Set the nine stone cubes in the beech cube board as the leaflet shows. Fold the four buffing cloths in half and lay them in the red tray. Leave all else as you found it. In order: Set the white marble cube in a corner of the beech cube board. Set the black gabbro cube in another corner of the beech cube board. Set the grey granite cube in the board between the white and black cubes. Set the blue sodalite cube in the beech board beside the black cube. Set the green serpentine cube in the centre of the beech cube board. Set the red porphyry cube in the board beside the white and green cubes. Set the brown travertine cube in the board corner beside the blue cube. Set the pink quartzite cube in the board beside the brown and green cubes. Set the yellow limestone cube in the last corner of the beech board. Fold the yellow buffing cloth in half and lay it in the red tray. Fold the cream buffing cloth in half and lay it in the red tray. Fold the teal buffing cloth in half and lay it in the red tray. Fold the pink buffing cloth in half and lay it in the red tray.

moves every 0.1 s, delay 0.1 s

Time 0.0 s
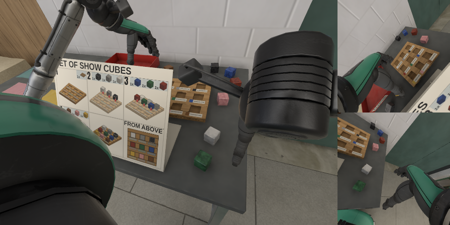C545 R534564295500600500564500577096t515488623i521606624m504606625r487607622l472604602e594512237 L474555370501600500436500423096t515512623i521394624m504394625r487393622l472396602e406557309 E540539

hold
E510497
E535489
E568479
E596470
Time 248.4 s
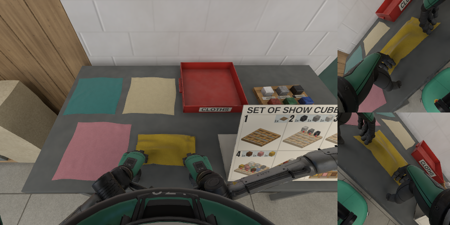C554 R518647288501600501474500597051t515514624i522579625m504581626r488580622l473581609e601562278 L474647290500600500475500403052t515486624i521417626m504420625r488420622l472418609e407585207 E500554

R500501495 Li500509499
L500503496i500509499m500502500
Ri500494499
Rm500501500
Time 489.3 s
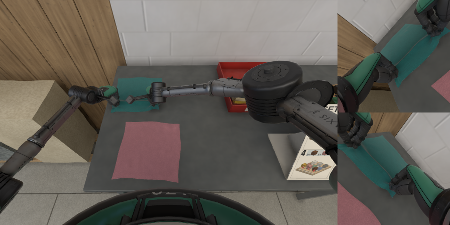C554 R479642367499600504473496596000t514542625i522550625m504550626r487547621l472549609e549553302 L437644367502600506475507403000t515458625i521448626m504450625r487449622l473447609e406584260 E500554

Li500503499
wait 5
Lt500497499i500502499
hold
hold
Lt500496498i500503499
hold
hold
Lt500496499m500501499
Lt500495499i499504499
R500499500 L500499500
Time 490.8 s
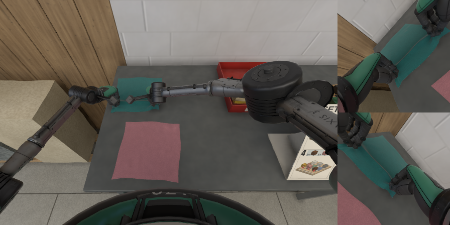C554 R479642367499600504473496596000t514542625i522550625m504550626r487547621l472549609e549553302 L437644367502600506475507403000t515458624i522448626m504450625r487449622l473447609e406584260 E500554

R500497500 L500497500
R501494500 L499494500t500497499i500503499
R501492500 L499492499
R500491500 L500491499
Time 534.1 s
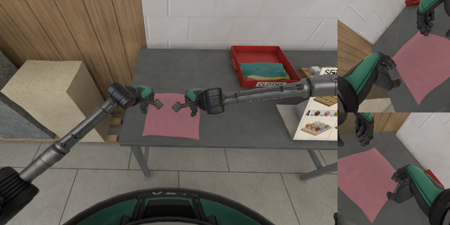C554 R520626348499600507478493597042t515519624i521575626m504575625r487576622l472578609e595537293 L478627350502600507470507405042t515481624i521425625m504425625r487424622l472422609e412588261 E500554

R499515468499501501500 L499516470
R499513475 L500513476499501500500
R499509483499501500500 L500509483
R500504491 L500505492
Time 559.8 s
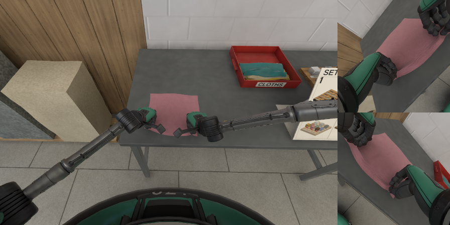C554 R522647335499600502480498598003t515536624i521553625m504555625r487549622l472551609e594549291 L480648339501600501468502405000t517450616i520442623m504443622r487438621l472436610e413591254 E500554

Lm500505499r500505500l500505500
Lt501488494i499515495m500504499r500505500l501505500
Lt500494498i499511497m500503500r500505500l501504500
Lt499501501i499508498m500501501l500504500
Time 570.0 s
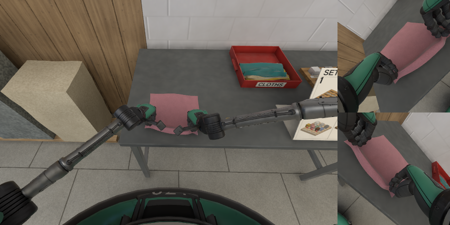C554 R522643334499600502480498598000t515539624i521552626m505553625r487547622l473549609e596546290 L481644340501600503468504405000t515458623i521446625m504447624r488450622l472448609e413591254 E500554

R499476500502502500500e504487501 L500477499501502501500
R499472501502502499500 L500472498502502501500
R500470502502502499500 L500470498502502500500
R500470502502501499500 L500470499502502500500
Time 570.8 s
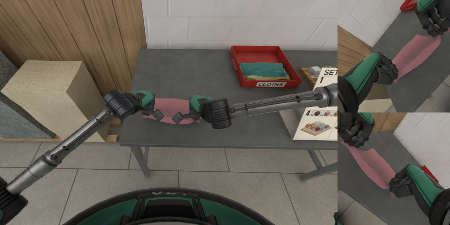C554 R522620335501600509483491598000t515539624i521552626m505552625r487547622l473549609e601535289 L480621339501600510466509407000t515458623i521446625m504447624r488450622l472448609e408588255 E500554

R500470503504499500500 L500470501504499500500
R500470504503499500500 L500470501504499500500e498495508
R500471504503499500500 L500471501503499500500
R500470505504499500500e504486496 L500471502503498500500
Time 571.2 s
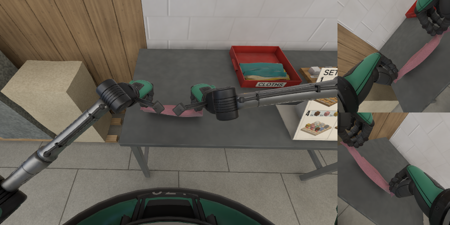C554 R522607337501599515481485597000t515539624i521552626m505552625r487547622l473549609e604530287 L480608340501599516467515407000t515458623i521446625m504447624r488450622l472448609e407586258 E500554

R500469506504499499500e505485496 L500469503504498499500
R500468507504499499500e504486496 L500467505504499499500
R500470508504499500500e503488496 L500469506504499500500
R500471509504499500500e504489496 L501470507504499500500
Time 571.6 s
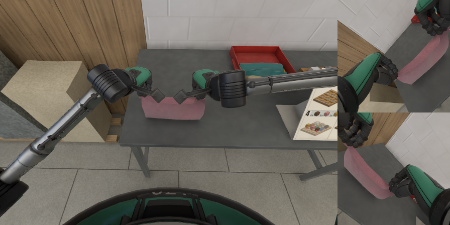C554 R522593340502598521479480596000t515539624i521552626m505552625r487547622l473549609e606524285 L480595342501598521469521407000t515458623i521446625m504447624r488450622l472448609e408585262 E500554

R500475511504498500500e502489496 L501473508504499500500
R500479512503499500500e501491498 L500477510504499500500
R500483515503499500500e500494499 L500482512503499500500
R500483518 L500482516503499500500
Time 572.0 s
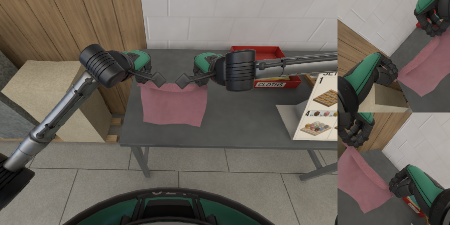C554 R522582344501596527478474594000t515539624i521552626m505552625r487547622l473549609e607520284 L480583345501596527471526408000t515458623i521446625m504447624r488450622l472448609e410583268 E500554

R500485521502499500500 L500484519502499500500
R500485525502499500500 L500485522502499500500
R501488528502499500500 L500487526502499500500
R500489530502499500500 L499488529502499500500
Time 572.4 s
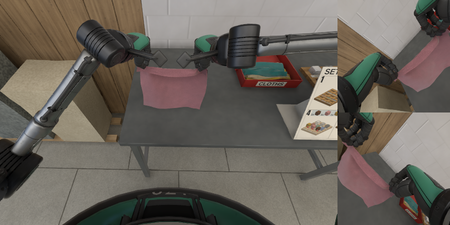C555 R522575352501596530476472593000t515539624i521552626m505552625r487547622l473549609e606516284 L481575352500595530472529409000t515458623i521446625m504447624r488450622l472448609e414580274 E500554

R500492532502499500500e491495508 L499490532502499500500
R500494533503499500500 L500493533503499499500
R500496527 L500496527
R500499518501499500500 L499499519
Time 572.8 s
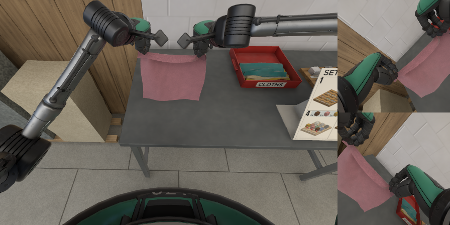C554 R522572366500595532475469592000t515539624i521552626m505552625r487547622l473549609e602516288 L480572366500595533473531409000t515458623i521446625m504447624r488450622l472448609e418576281 E500554

R500499509 L500499509
R500499503 L500499502
hold
L499500499501499500500
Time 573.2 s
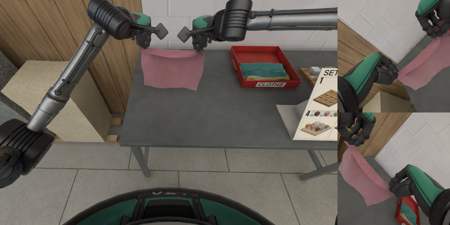C554 R522571373500594533474468591000t515539624i521552626m505552625r487547622l473549609e600516289 L481571373500594534474533409000t515458623i521446625m504447624r488450622l472448609e420575283 E500554

R500500499 L500500500
hold
hold
hold
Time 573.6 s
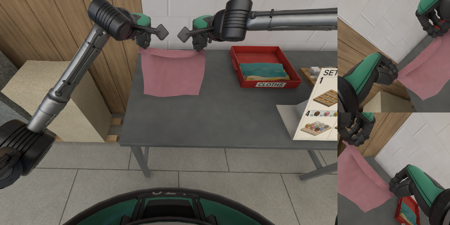C554 R522571373500594534474468591000t515539624i521552626m505552625r487547622l473549609e600516289 L480571373500594535475534409000t515458623i521446625m504447624r488450622l472448609e420575283 E500554

L500499499
hold
R501500500
hold
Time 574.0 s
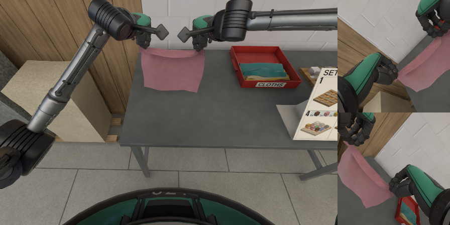C554 R522571373500594534474468591000t515539624i521552626m505552625r487547622l473549609e600516289 L481571373500594535475534409000t515458623i521446625m504447624r488450622l472448609e420575283 E500554

hold
hold
hold
hold
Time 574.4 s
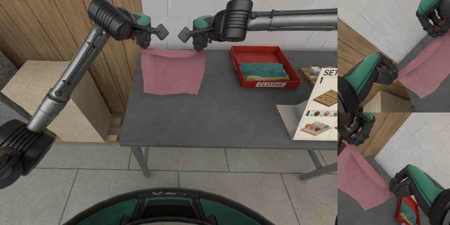C554 R523571373500594534474468591000t515539624i521552626m505552625r487547622l473549609e600516289 L481571373500594535475534409000t515458623i521446625m504447624r488450622l472448609e420575283 E500554

hold
hold
hold
hold
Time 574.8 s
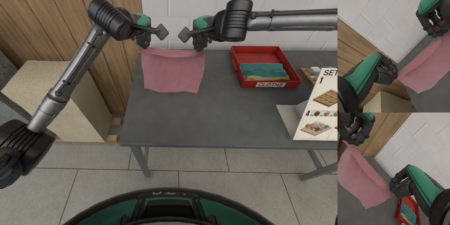C554 R523571373500594534474468591000t515539624i521552626m505552625r487547622l473549609e600516289 L481571373500594535475534409000t515458623i521446625m504447624r488450622l472448609e420575283 E500554

hold
hold
hold
hold
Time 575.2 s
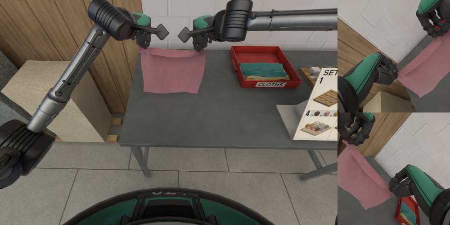C554 R522571373500594534474468591000t515539624i521552626m505552625r487547622l473549609e600516289 L481571373500594535475534409000t515458623i521446625m504447624r488450622l472448609e420575283 E500554

hold
hold
hold
hold
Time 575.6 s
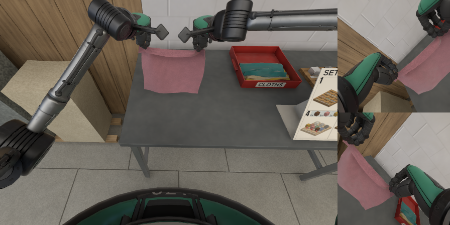C554 R522571373500594534474468591000t515539624i521552626m505552625r487547622l473549609e600516289 L481571373500594535475534409000t515458623i521446625m504447624r488450622l472448609e420575283 E500554

hold
hold
hold
hold
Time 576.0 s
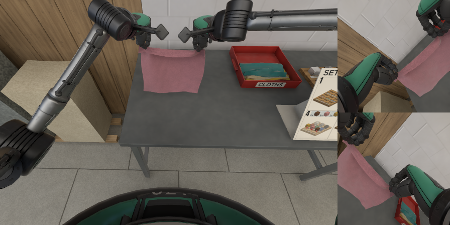C554 R522571373500594534474468591000t515539624i521552626m505552625r487547622l473549609e600516289 L481571373500594535475534409000t515458623i521446625m504447624r488450622l472448609e420575283 E500554

hold
hold
hold
hold
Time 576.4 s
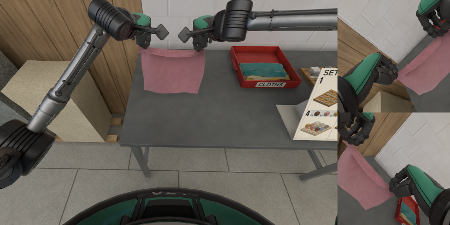C554 R522571373500594534474468591000t515539624i521552626m505552625r487547622l473549609e600516289 L481571373500594535475534409000t515458623i521446625m504447624r488450622l472448609e420575283 E500554

hold
hold
hold
hold
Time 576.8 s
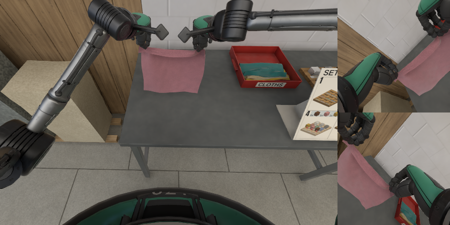C554 R522571373500594534474468591000t515539624i521552626m505552625r487547622l473549609e600516289 L481571373500594535475534409000t515458623i521446625m504447624r488450622l472448609e420575283 E500554

hold
hold
hold
hold
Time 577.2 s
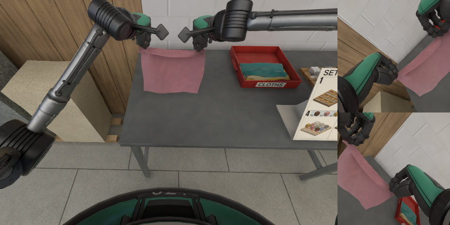C554 R522571373500594534474468591000t515539624i521552626m505552625r487547622l473549609e600516289 L481571373500594535475534409000t515458623i521446625m504447624r488450622l472448609e420575283 E500554

hold
hold
hold
B500499500
B502495500
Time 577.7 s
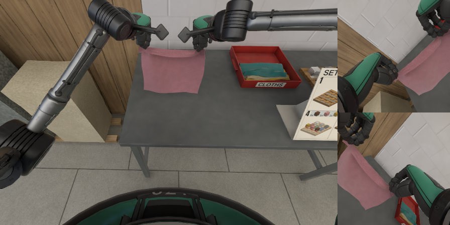C554 R522571373500594534474468591000t515539624i521552626m505552625r487547622l473549609e600516289 L481571373500594535475534409000t515458623i521446625m504447624r488450622l472448609e420575283 E500554

B504489500
B506481499
B509474499
B511467499
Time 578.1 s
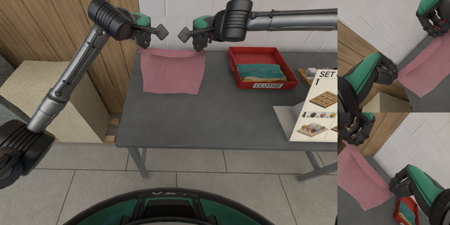C554 R523571373501594534474468591000t515539624i521552626m505552625r487547622l473549609e600516289 L481571373500594535475534409000t515458623i521446625m504447624r488450622l472448609e419575283 E500554

B513460499
B515454499
B517449499
B519445499
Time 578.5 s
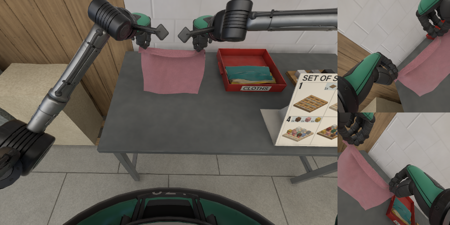C554 R523571373500594534474467591000t515539624i521552626m505552625r487547622l473549609e598516288 L481571373500594535475534409000t515458623i521446625m504447624r488450622l472448609e417575282 E500554

B520440499
B521437498
B521435498
B522434498
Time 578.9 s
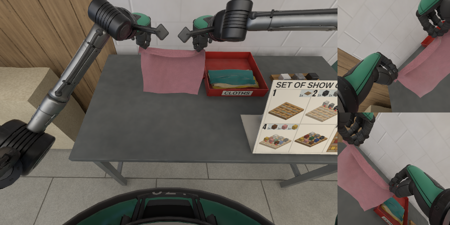C554 R523571373500594534474468591000t515539624i521552626m505552625r487547622l473549609e601516289 L481571373500594535475534409000t515458623i521446625m504447624r488450622l472448609e420575283 E500554

B522433499
B522433498
B522434498
B521436498
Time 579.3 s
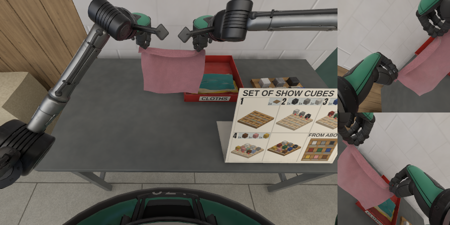C554 R522571373500594534474468591000t515539624i521552626m505552625r487547622l473549609e596516288 L481571373500594535475534409000t515458623i521446625m504447624r488450622l472448609e416575282 E500554

B520439499
B519443499
B518448499
B516453499
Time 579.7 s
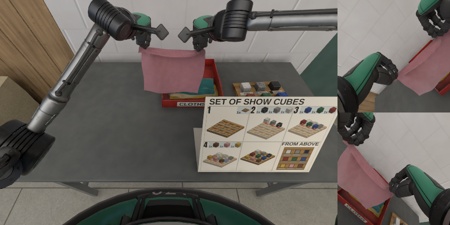C554 R522571373500594534474467591000t515539624i521552626m505552625r487547622l473549609e597516288 L480571373500594535474534409000t515458623i521446625m504447624r488450622l472448609e416575282 E500554

B514458499
B512464499
B510471499
B507478499
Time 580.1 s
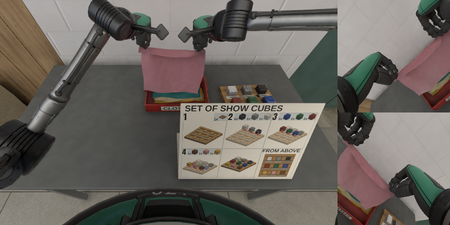C554 R522571373500594534474468591000t515539624i521552626m505552625r487547622l473549609e600516289 L480571373500594535474533409000t515458623i521446625m504447624r488450622l472448609e419575283 E500554

B504486499
L496499498 B502493500
hold
hold
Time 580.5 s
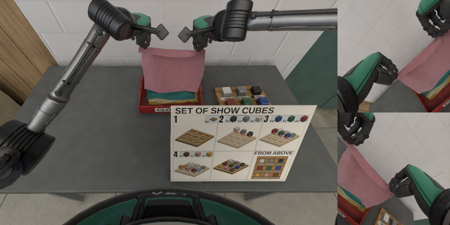C554 R522571373500594534474468591000t515539624i521552626m505552625r487547622l473549609e599516289 L480571373500594535474534409000t515458623i521446625m504447624r488450622l472448609e419575283 E500554

hold
hold
hold
hold
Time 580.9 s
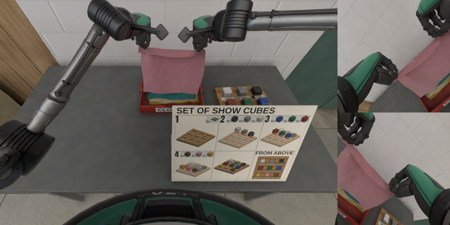C554 R523571373500594534474468591000t515539624i521552626m505552625r487547622l473549609e601516289 L480571373500594535475534409000t515458623i521446625m504447624r488450622l472448609e420575283 E500554

hold
hold
hold
hold
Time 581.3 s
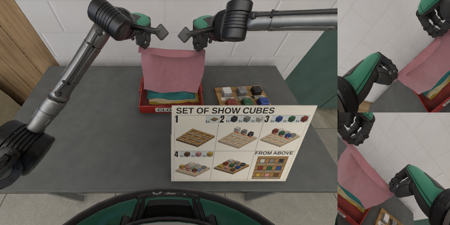C554 R522571373500594534474468591000t515539624i521552626m505552625r487547622l473549609e600516289 L480571373500594535475534409000t515458623i521446625m504447624r488450622l472448609e420575283 E500554

hold
hold
R500500500 L500500500
R500503500 L500504500
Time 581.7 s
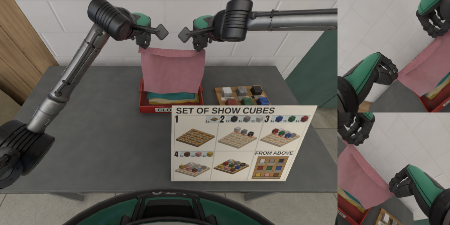C554 R522571373500594534474468591000t515539624i521552626m505552625r487547622l473549609e600516289 L480571373500594535474534409000t515458623i521446625m504447624r488450622l472448609e419575283 E500554

R500506500499500500500 L500508500499500500500
R500510501 L501512501498500500500
R500512501499500500500 L501514502498500500500
R501513501 L501516502
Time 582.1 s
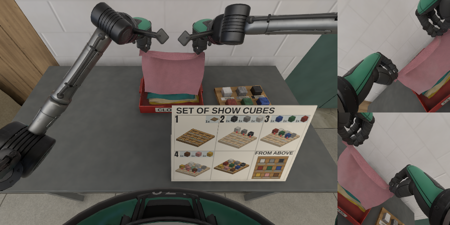C554 R523575373500595533474468591000t515539624i521552626m505552625r487547622l473549609e600518290 L481575373500594533475532409000t515458623i521446625m504447624r488450622l472448609e420576282 E500554

R501512501499500500500 L501515501499500500500
R500509501 L501512500498500500500
R500506500499500500500 L501508500
hold
